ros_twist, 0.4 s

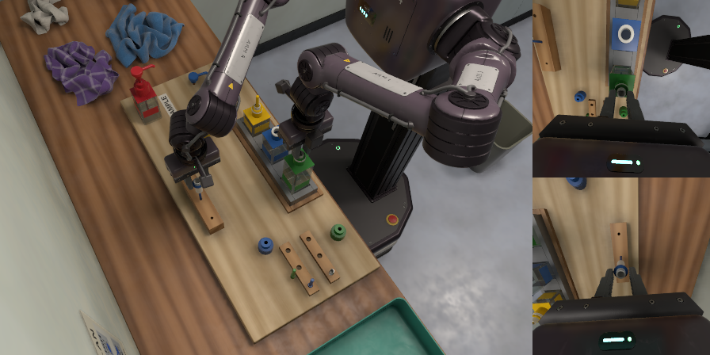R 613 32 165, 0 0 -100, 100 1 0, 28. L 376 107 216, 0 0 -100, -100 0 0, 19. Base. Camera 770 558 1168, -26 -40 -88, -86 50 3

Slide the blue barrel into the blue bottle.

right_twist: {linear: {x: 0.001, y: 0.000, z: 0.003}, angular: {x: 0.00, y: 0.00, z: 0.00}}
right_gripper: {position: 0.009}
left_twist: {linear: {x: 0.001, y: 0.000, z: 0.004}, angular: {x: 0.00, y: 0.00, z: 0.00}}
left_gripper: {position: 0.019}
cmd_vel: {linear: {x: 0.000, y: 0.000}, angular: {z: 0.000}}
